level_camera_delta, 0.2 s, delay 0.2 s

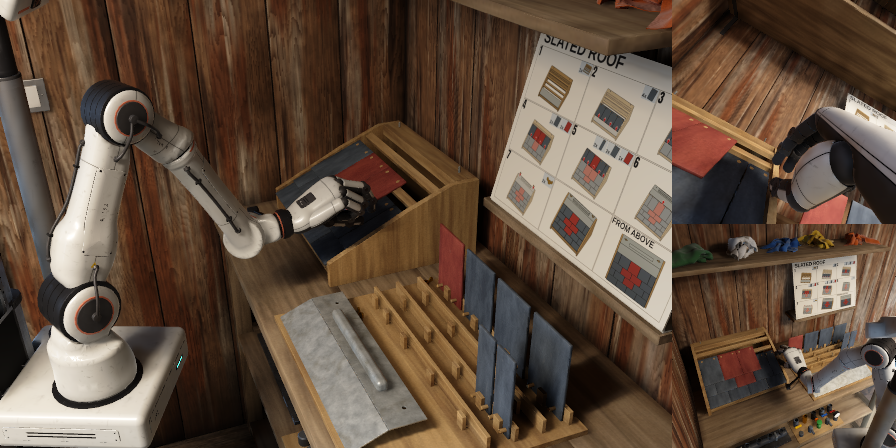R 27 756 1516, 74 54 40, 53 -83 15, 18, tips 22 47 177, 34 87 178, 9 86 178, -14 57 94, -31 55 85. Base. Camera 928, -2 46 89, 100 4 0

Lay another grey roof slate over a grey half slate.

R550480414499502508499t500500500i499500500m500500500r500500500l500500500 B500500500
